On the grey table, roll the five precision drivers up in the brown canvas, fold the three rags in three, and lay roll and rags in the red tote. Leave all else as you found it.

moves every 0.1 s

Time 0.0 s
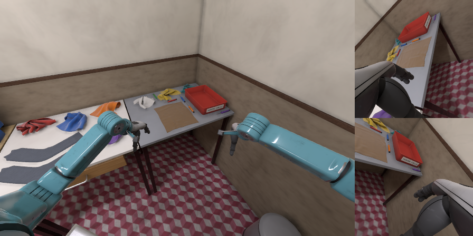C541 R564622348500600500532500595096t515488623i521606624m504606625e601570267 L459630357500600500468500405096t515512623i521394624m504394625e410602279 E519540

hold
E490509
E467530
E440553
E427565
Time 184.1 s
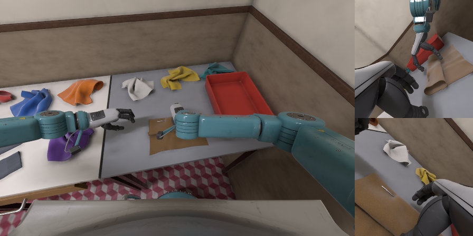C558 R501631327498599511483489598084t515497624i521597626m504596625e580582289 L451621317535591525420542457040t515481624i521426625m504426625e373549254 E500557

R500504502497500500500
R500506502496500499500
R500507502495500499500
R499508503495500499500
R499508502495500499500
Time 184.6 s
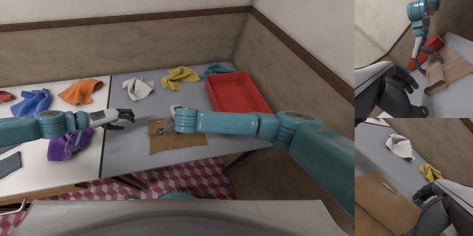C558 R501634327499600504483496599087t515496624i521598625m504598625e578582289 L451621317535591525420542457040t515481624i521426625m504426625e373549254 E500557

R500506502496500500500
R500505502497500500500
hold
R500501500
hold
hold
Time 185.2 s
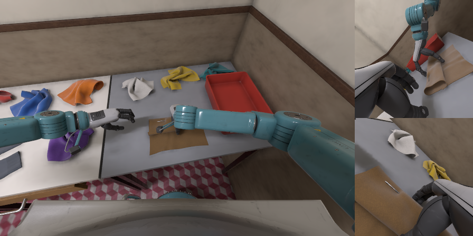C558 R501636328500600499483501599087t515496624i521598625m504598625e578582290 L451621317535591525420542457040t515481624i521426625m504426625e373549254 E500557

R500500501t500503501i500499500m500499500
Rt500508501i500496501m500498500
R499500502t500503500i500496500m500497500
Rt500503500i500499500m500499500
R500500502t500499499m500498500
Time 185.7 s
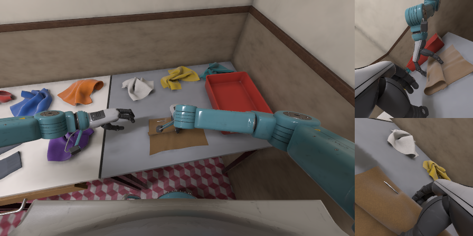C558 R501636329500600499483501599080t515501625i521595626m504596625e577582290 L451621317535591525420542457040t515481624i521426625m504426625e373549254 E500557

R500499502t500503500i500497500m500495500
R500499502
R499500502t500504500m500495500
Ri500497500m500497500
R500500502i500500499m500499500
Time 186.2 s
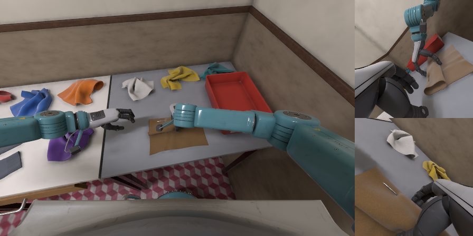C558 R501636330500600499483501599070t515504624i521590626m504589625e577582290 L451621317535591525420542457040t515481624i521426625m504426625e373549254 E500557

R500500502t500506500i500497500m500498500
R500500502t500504500m500495500
Rt499500500i500499500m500499500
R500500502t500504500i500496500m500499500
Rt500502500i500499500m500498500
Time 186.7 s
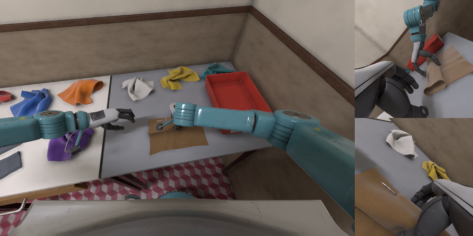C558 R501636331500600499483501599064t515508624i521587625m504587625e577582290 L451621317535591525420542457040t515481624i521426625m504426625e373549255 E500557

R500500502t500504500i500495500m500496500
Rt500502500i500498500m500499500
Rt500507500i500495500m500498500
Rt500499500i500500499m500499500
Rt500504500i500497500m500497500
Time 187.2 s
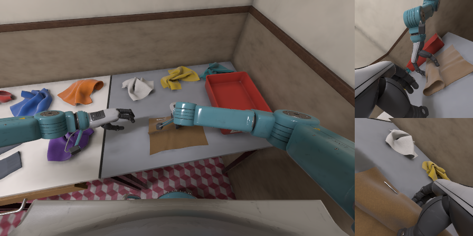C558 R501636331500600499483501599058t515511624i521584625m504584625e577582290 L451621317535591525420542457040t515481624i521426625m504426625e373549254 E500557

Rt500508500i500494500m500496500
Rt501510499
Rt500507500
Rt500504500i500497500m500496500
Rt500501500i500497500
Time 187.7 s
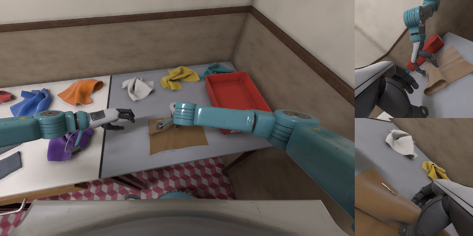C558 R501636331500600499483501599045t515519624i521578625m504579625e577581290 L451621317535591525420542457040t515481624i521426625m504426625e373549254 E500557

Rm500497500
Rm500497500
hold
hold
hold
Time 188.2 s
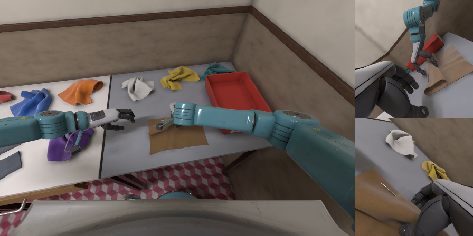C558 R501636331500600499483501599043t515519624i521576625m504576626e577582290 L451621317535591525420542457040t515481624i521426625m504426625e373549254 E500557

hold
hold
R499500501t500499500m500500499
Rt500497500i500502500m500502500
R499500502
R500500502
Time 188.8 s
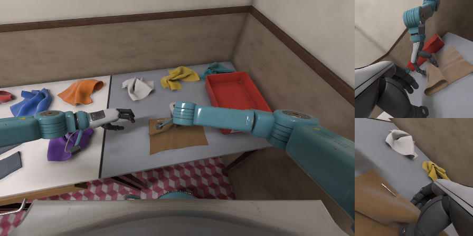C558 R500636331500600499483501599045t515517624i521577625m504577625e576581290 L451621317535591525420542457040t515481624i521426625m504426625e373549254 E500557

R500500502t500500501i500499500m500499500
Rt500501500i500499500m500499500
R500500501t500502500i500498500m500498500
R500500502t500506499i500497499
Rt500510499i500494499m500497499
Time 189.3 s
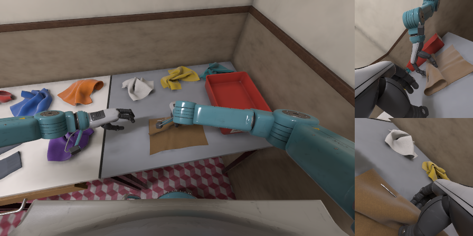C558 R500636332500600499483501599044t515517624i521576625m504576625e576581290 L451621317535591525420542457040t515481624i521426625m504426625e373549254 E500557

R500500502t501513498i500492499m500496499
Rt501512498m500496499
R500501501m500496499
Rm500496499
Rt500506500m500497500
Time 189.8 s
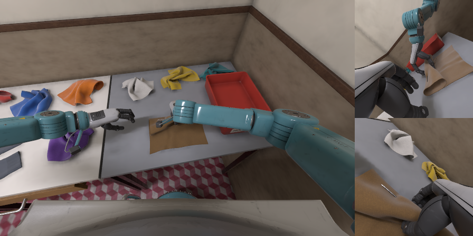C558 R500636333500600499483501599028t516528623i521570625m504572624e576581291 L451621317535591525420542457040t515481624i521426625m504426625e373549254 E500557

Rt500500501m500498500
Rt500498501
Ri500499500m500498500
hold
Rt500499500
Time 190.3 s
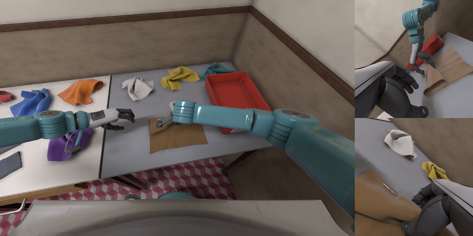C558 R500636333500600499483501599029t515526624i521569625m504570625e576581291 L451621317535591525420542457040t515481624i521426625m504426625e373549254 E500557

Rt500499500
Ri500500501
Rt500499501i500501501m500500501
hold
hold
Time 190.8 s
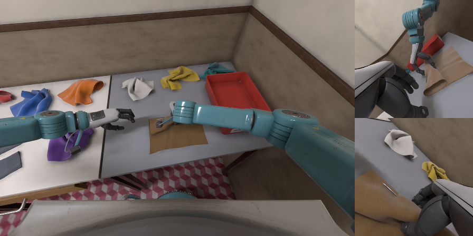C558 R500636333500600499483501599031t515525624i521570626m504570625e576581291 L451621317535591525420542457040t515481624i521426625m504426625e373549254 E500557

Rt500501500i500498500m500499500
Rm500498500
hold
hold
Rt500502500
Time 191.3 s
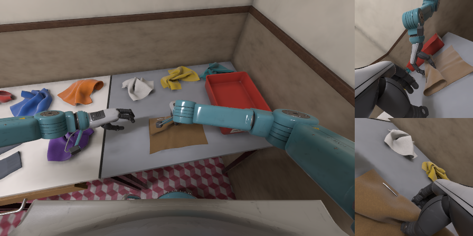C558 R500636333500600499483501599030t515524625i521569626m504569626e576581291 L451621317535591525420542457040t515481624i521426625m504426625e373549254 E500557

hold
Ri500499500
Ri500498500m500498500
hold
hold
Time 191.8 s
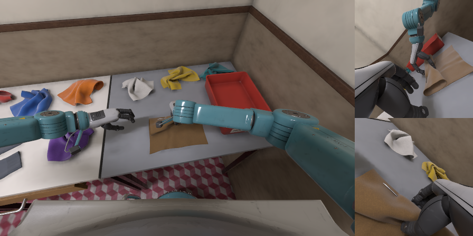C558 R500636333500600499483501599029t515525625i521569626m504569626e576581291 L451621317535591525420542457040t515481624i521426625m504426625e373549255 E500557

Rt500502499
hold
hold
hold
hold
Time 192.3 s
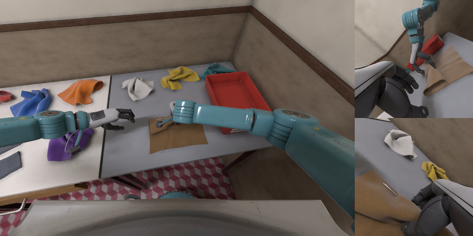C558 R500636333500600499483501599028t515525624i521568626m504569626e576581291 L451621317535591525420542457040t515481624i521426625m504426625e373549255 E500557

hold
Lt500499500
L503501497499501500500t500498500i500501500
L506502494498502500500t500494499i500504499m500502499
L509503491497502499500t500495500i500505500m500505500
L511505488496503499500
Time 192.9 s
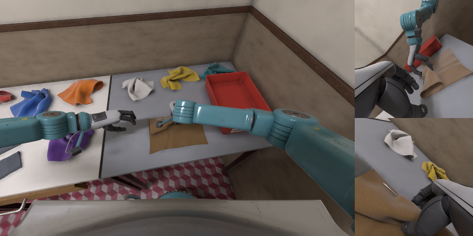C558 R500636333500600499483501599028t515525624i521568626m504568626e576581291 L453622315535591522420541457033t515476624i521429625m504427625e373549255 E500557

L513506487496504499500t500497501i500503501m500504501
L515507488495504499500t500497500i500504500m500505500
L516508489495503499500t500496500i500505500m500505500
L516508490495503500500t499495500i500506500m500505500
L516509492495504500500i500505500m500505500
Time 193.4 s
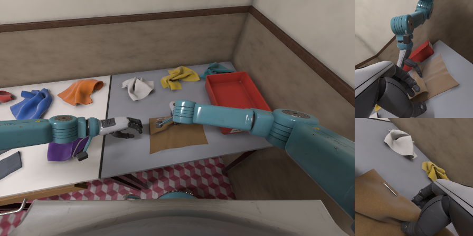C558 R500636333500600499483501599028t515525624i521568626m504568626e576581291 L461626308538592511418539459022t516472624i521435626m504435625e375550261 E500557

L516509494495504499500t500496500i500506500m500505500
L516509496495503499500t500495500i500506500m500505500
L517509497494503500500t500495500i500506500m500505500
L519510499494503500500t500495500i500506500m500505500
L519511500495503500500t500495500i500506500m500505500
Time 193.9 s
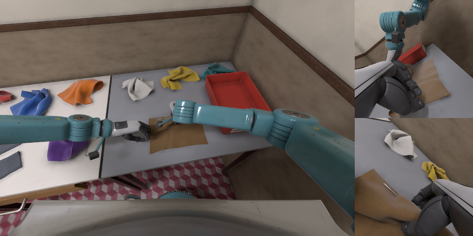C558 R500636333500600499483501599028t515525624i521568626m504568626e576581291 L471631306539592500415536461007t515465625i521444626m504442626e381553270 E500557

L516511500496502500500t500495500i500506500m500505500
L513509501497501500500t500495500m500505500
L508506504t500495500m500504500
L504505507t500495498i499504498m500502499
L501502508t501491497i499506497m500503498
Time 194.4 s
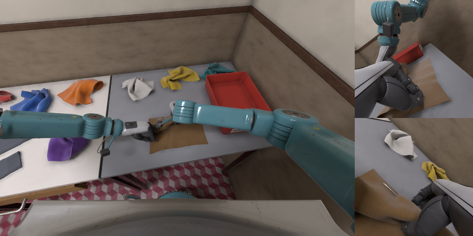C558 R500636333500600499483501599028t515525624i521568626m504568626e576581291 L476635307539592495415534461000t515459625i521449626m504449625e387556276 E500557

L500501507t501493498i499505498m500502499
L499500506t501496499i500503499m500501500
L499500506i500506498
L498500507t501492497i499509497m500502499
L499500506t502487495i499512496m500504498
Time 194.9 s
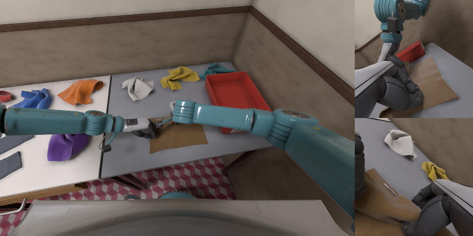C558 R500636333500600499483501599028t515525624i521568626m504568626e576581291 L476636311539592495415534461000t515458624i521450626m504450625e388556278 E500557

L499500506
L499500506
L499500506i498510496
L499500505t502487495
L499500504
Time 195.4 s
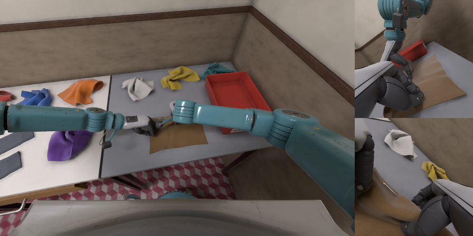C558 R500636333500600499483501599028t515525624i521568626m504568626e576581291 L475636314539592495415534461000t514458624i522452625m504451624e389555279 E500557

hold
L500500500
hold
hold
hold
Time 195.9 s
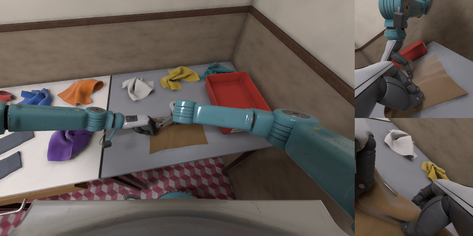C558 R500636333500600499483501599028t515525624i521568626m504568626e576581291 L475636314539592495415534461000t514458624i522452625m504451624e389555279 E500557

hold
hold
hold
hold
hold
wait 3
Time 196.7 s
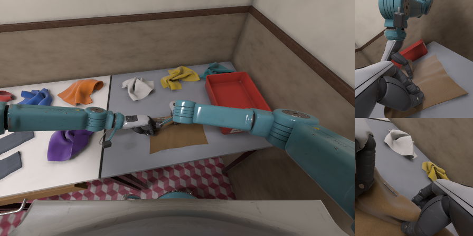C558 R500636333500600499483501599028t515525624i521568626m504568626e576581291 L475636314539592495415534461000t514458624i522452625m504451624e389555279 E500557

hold
hold
hold
hold
hold
hold
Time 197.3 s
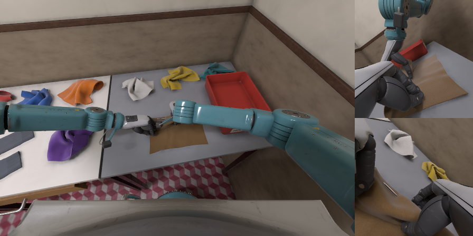C558 R500636333500600499483501599028t515525624i521568626m504568626e576581291 L475636314539592495415534461000t514458624i522452625m504451624e389555279 E500557

hold
hold
hold
hold
hold
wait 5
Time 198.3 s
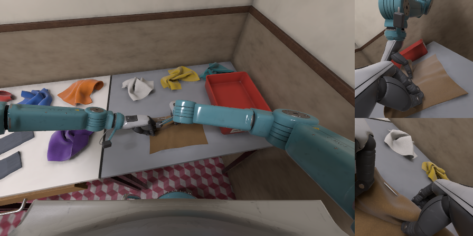C558 R500636333500600499483501599028t515525624i521568626m504568626e576581291 L475636314539592495415534461000t514458624i522452625m504451624e389555279 E500557

hold
hold
hold
hold
hold
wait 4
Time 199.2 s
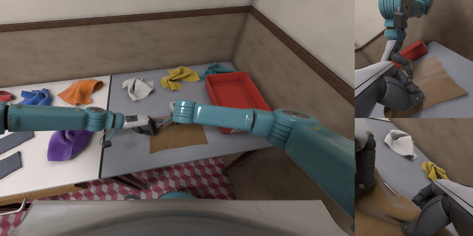C558 R500636333500600499483501599028t515525624i521568626m504568626e576581291 L475636314539592495415534461000t514458624i522452625m504451624e389555279 E500557

hold
hold
hold
hold
hold
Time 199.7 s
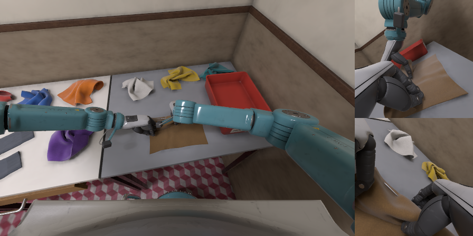C558 R500636333500600499483501599028t515525624i521568626m504568626e576581291 L475636314539592495415534461000t514458624i522452625m504451624e389555279 E500557

hold
hold
hold
hold
hold
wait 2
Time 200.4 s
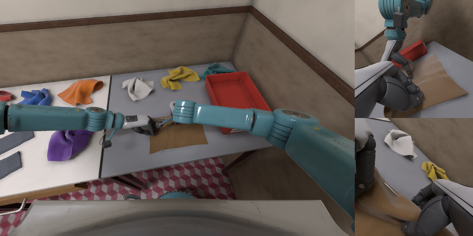C558 R500636333500600499483501599028t515525624i521568626m504568626e576581291 L475636314539592495415534461000t514458624i522452625m504451624e389555279 E500557

hold
hold
hold
hold
hold
hold
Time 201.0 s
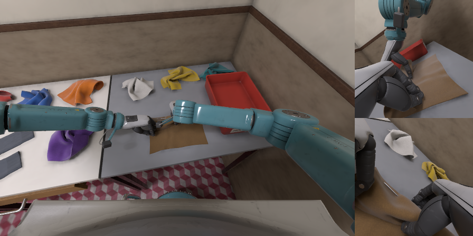C558 R500636333500600499483501599028t515525624i521568626m504568626e576581291 L475636314539592495415534461000t514458624i522452625m504451624e389555279 E500557

hold
hold
hold
hold
hold
hold
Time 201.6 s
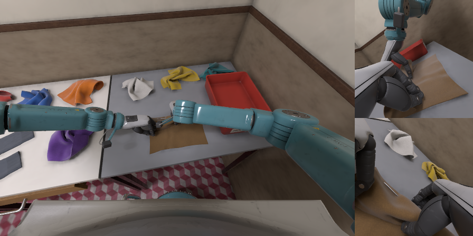C558 R500636333500600499483501599028t515525624i521568626m504568626e576581291 L475636314539592495415534461000t514458624i522452625m504451624e389555279 E500557

hold
hold
hold
hold
hold
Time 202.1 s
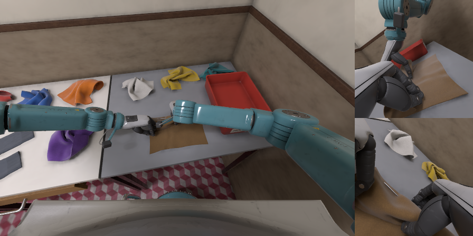C558 R500636333500600499483501599028t515525624i521568626m504568626e576581291 L475636314539592495415534461000t514458624i522452625m504451624e389555279 E500557

hold
hold
hold
hold
hold
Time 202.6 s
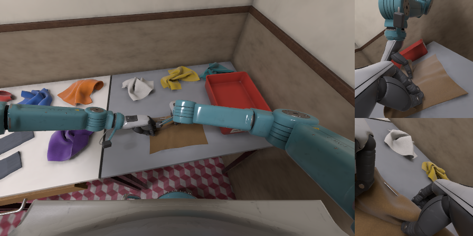C558 R500636333500600499483501599028t515525624i521568626m504568626e576581291 L475636314539592495415534461000t514458624i522452625m504451624e389555279 E500557

hold
hold
hold
hold
hold
hold
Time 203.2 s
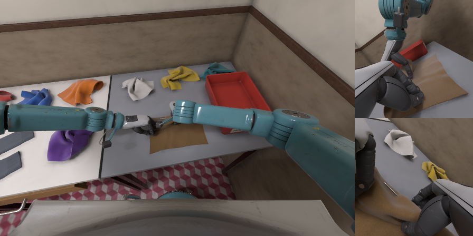C558 R500636333500600499483501599028t515525624i521568626m504568626e576581291 L475636314539592495415534461000t514458624i522452625m504451624e389555279 E500557

hold
hold
hold
hold
hold
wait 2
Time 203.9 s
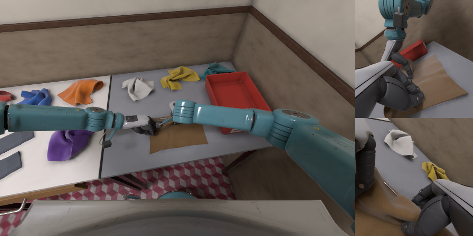C558 R500636333500600499483501599028t515525624i521568626m504568626e576581291 L475636314539592495415534461000t514458624i522452625m504451624e389555279 E500557

hold
hold
hold
hold
hold
hold
